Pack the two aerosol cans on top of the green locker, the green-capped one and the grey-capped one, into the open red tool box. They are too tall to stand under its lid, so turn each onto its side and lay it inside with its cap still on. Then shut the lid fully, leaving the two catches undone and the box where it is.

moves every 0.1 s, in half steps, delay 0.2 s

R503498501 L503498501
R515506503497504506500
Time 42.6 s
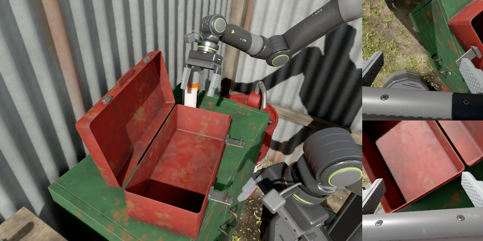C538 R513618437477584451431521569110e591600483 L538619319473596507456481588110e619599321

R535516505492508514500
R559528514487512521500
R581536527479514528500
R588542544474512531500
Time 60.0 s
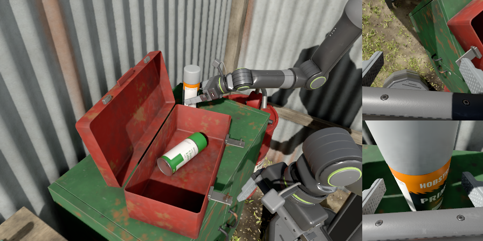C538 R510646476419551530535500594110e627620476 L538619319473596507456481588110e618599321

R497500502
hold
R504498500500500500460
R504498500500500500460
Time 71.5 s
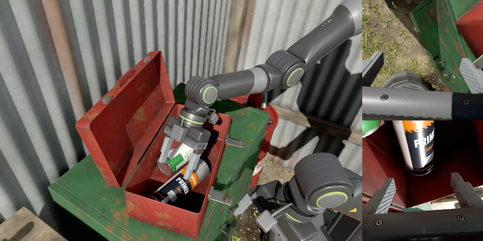C538 R496633367470585458573492432080e577588427 L538630319473596507456481588110e618612320

R505462504e495448499 L503462501e497458502
R505468504e495448499 L504466502e499460503
R505478504e495456499 L504478502e499470503
L502490503
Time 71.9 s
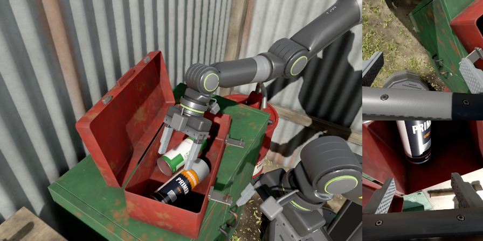C538 R496624367470585458573492432080e577579427 L538621319473596507456481588110e618603320

hold
R504496502
L501496502
hold
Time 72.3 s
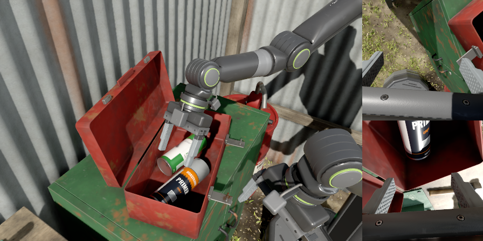C538 R496622367470585458573492432080e577575427 L538619319473596507456481588110e619599321

R506488506501498502530
R504462511505496504500
R499434519508490507500
R495414531517482509500
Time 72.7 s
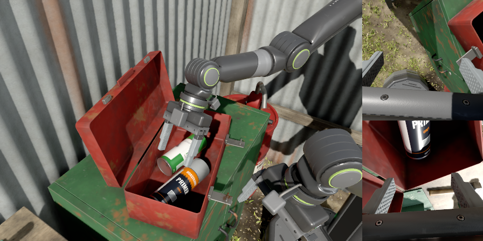C538 R496621367470586458574493433080e577575427 L538619319473596507456481588110e619599321

R489406541526476513500
R483404551532470516500
R483406558536466518500
R482416561539464519500
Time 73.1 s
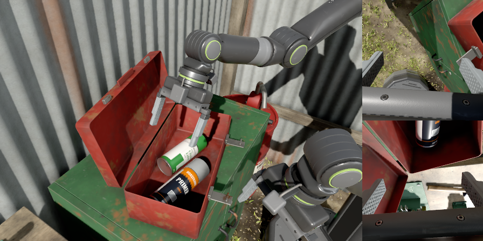C538 R494604372468588465581506442110e574571428 L538619319473596507456481588110e619599321

R481432559542464520500
R480448553543464519500
R479462547544466516500
R477476541544466516500
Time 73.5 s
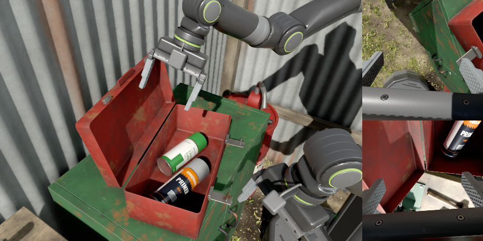C538 R489587385463591482591532472110e569563429 L538619319473596507456481588110e619599321

R478486538544466516500
R481490532545466513500
R483492526545466513500
R487492521545466513500
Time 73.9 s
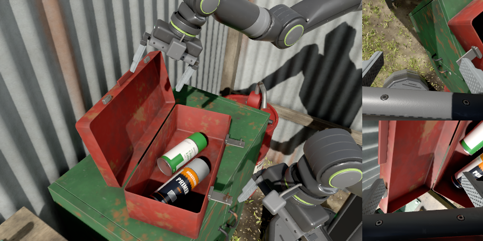C538 R483581394453589501588546509110e568558428 L538619319473596507455481588110e619599321

R492492518546466512500
R495488515546466512500
R495490512545466513500
R494492510544468516500
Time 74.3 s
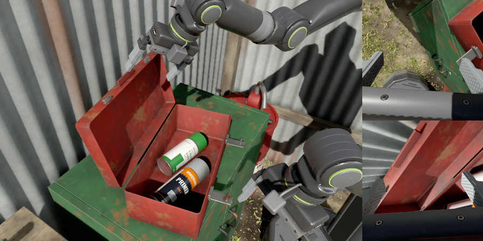C538 R479580398443580517576544548110e570560425 L538619319473596507456481588110e619599321

R492492509545468518500
R492492507547470517500
R494492506544472516500
R499492505540474514500
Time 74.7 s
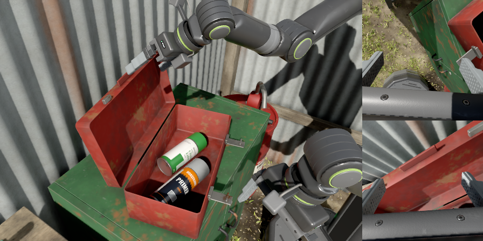C538 R477578400429565526556530578110e574567423 L538619319473596507456481588110e619599321

R500494504535480512500
R500494504528484509500
R502494503520490507500
R502496503509496504500
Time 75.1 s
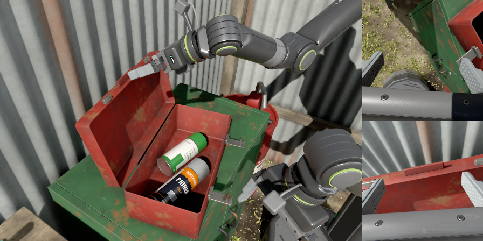C538 R476577400417548529537507593110e579575422 L538619319473596507456481588110e619599321

hold
R503498505
R503498505500500500500
hold
R499502505500500500494
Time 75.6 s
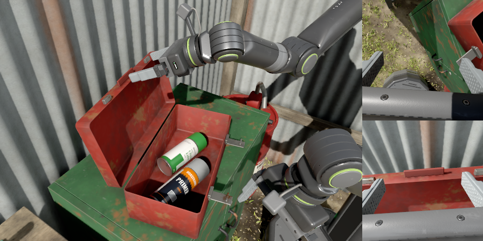C538 R475576400415543529532500595110e581577422 L538619319473596507456481588110e619599321

R480512514
R461524520
R453530523
R455528522
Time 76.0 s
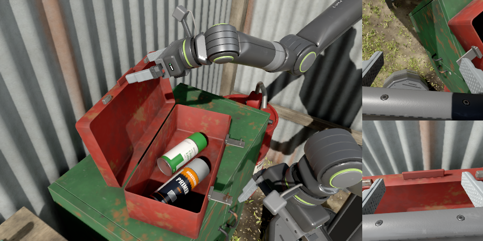C538 R472578401415543530533499595104e579576423 L538619319473596507456481588110e619599321

R464522518
R476514514
R492506509
hold
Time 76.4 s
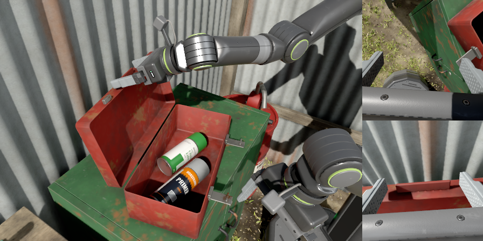C538 R462585405415543530533499594104e573568426 L538619319473596507456481588110e619599321

hold
R506498503500500500460
R506498503500500500460
R506496503498500501460
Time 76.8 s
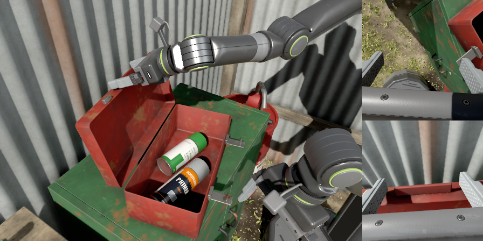C538 R461585405415543530533499595104e572565426 L538619319473596507456481588110e619599321

hold
hold
R506498506500500500460
R506498503500498500460
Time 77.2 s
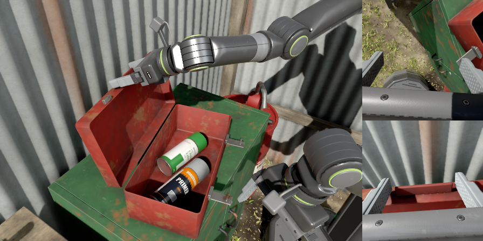C538 R461585405415543530533500594084e572565426 L538619319473596507456481588110e619599321

R507498505500498500490
R507498505500498500490
R506498503500498500490
hold
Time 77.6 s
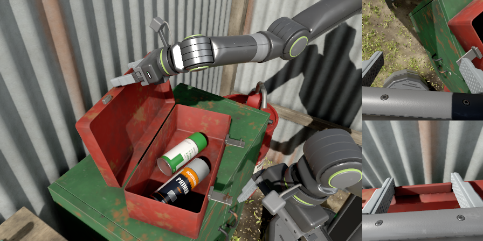C538 R461585405415543530533500594080e572565426 L538619319473596507455481588110e619599321

hold
hold
hold
R511496503500498496500
R514496501498498492500
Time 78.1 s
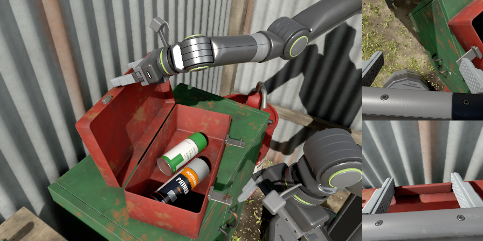C538 R461585405415543530533500594080e572565426 L538619319473596507456481588110e619599321

R519494501496500489500
R522494499496500486500
R526492497494500482500
R529492495492500479500
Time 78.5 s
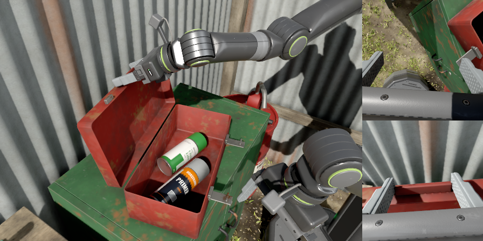C538 R462585405417549528533500595080e572565426 L538619319473596507456481588110e619599321

R534492494490500476500
R535492493491500473500
R542492492489500469500
R547492489488500468500
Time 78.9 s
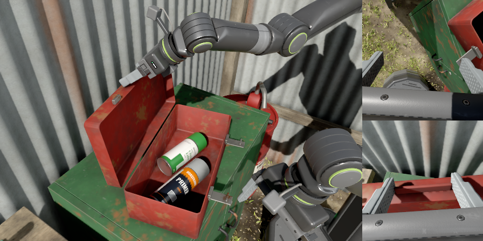C538 R468584403427564525533500595080e571563426 L538619319473596507455481588110e619600321

R549494488487500466500
R551496489489500465500
R555500487489500465500
R556502486489500465500
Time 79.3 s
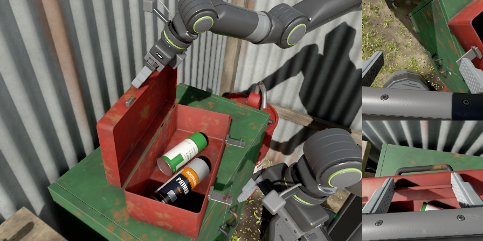C538 R476583400446582519533500594080e569557426 L538619319473596507456481588110e619599321

R560506484488500463500
R564510483488498463500
R570514480488498463500
R574516480489500465500
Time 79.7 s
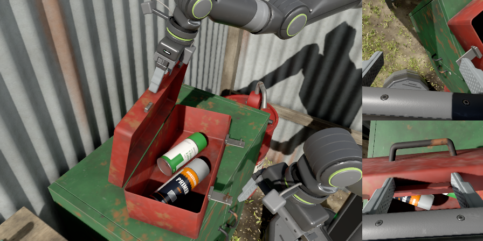C538 R488585396469595511533500595080e567551426 L538619319473596507456481588110e619599321

R584526477486500464500
R587536475487500461500
R585548476487500466500
R579558477491500473500
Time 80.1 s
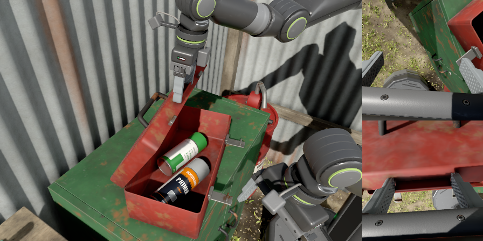C538 R503590390495600502533500595080e568553426 L538619319473596507455481588110e619599321

R571566479492500479500
R563572482494500485500
R554576485497500490500
R546578487
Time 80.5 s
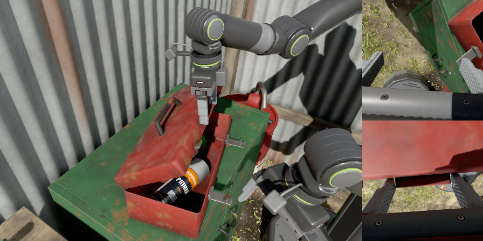C538 R519603385514599495533500595080e572564425 L538619319473596507456481588110e619599321

R536580491498500501500
R529576495501500506500
R521562497502500508500
R518550499502500508500
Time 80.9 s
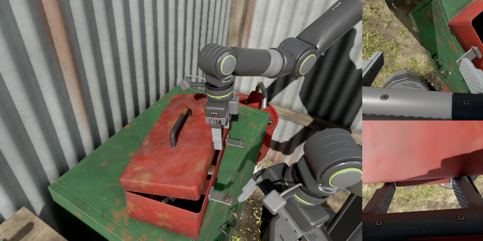C538 R528620382515599495533500595080e580578424 L538619319473596507456481588110e619599321

R513538499501500506500
R512528500500500500500
R510512501
R508508502498500497500
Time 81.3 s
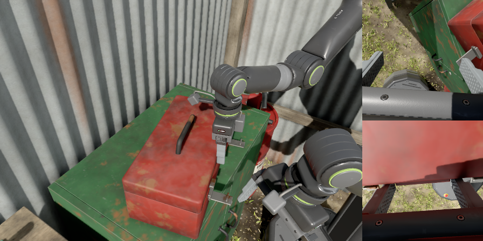C538 R531631381507600498533500595080e588587422 L538619319473596507456481588110e618599321

hold
hold
R508508502498500497520
hold
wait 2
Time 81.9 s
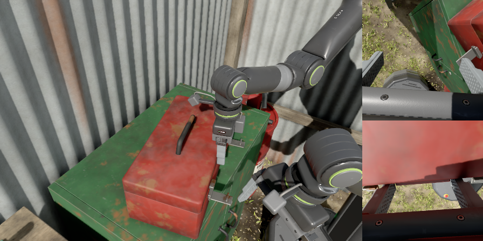C538 R531631381507600498533500595080e588587422 L538619319473596507456481588110e618599321

hold
hold
R502494503500500500510
R501480502
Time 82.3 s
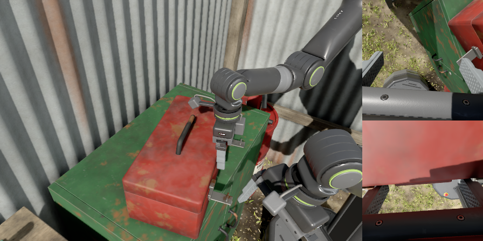C538 R531632381509600497532500595100e588587422 L538619318473596507455481587110e619599320

R498462497
R496446489
R493432481
R491422473
